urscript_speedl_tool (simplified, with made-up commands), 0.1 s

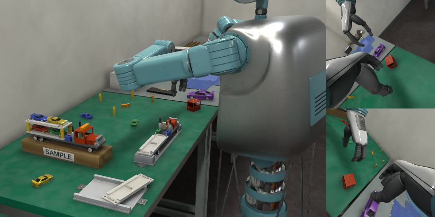R 169 420 1601, 0 100 -1, -98 0 20, 31, tips 15 15 124, 15 79 125, 6 44 74. L 67 479 1463, 0 100 -1, -47 -1 -88, 63, tips 15 -8 125, 24 -86 125, 6 -86 125. Base. Camera 589, 0 36 93, 100 -1 0

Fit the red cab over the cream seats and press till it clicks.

right: speedl(in_tool([-0.080, -0.018, -0.001, 0.00, 0.01, -0.06]), a=5)
right: rq_move(171)
right: set_thumb([0.000, 0.000, 0.000])
right: set_index([0.000, 0.000, 0.000])
right: set_middle([0.000, 0.000, 0.000])
left: speedl(in_tool([0.040, -0.227, 0.076, -0.03, -0.03, 0.70]), a=5)
left: rq_move(87)
left: set_thumb([0.000, 0.000, 0.000])
left: set_index([0.000, 0.000, 0.000])
left: set_middle([0.000, 0.000, 0.000])
set_base([0.000, 0.000, 0.00])
